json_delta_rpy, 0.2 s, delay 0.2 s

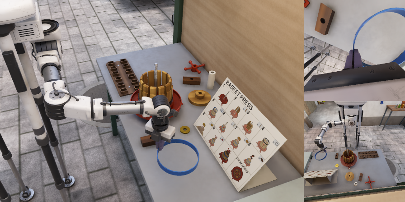R 587 -454 878, 0 1 -100, 65 -76 -1, 3. Base. Camera 292 -1204 1798, 25 72 -64, 94 -34 -1

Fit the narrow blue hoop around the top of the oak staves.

{"arm": {"position": {"x": 3.5, "y": 45.7, "z": 32.6}, "rotation": {"roll": 0.4, "pitch": -0.1, "yaw": 6.1}, "grip": 0.00}}
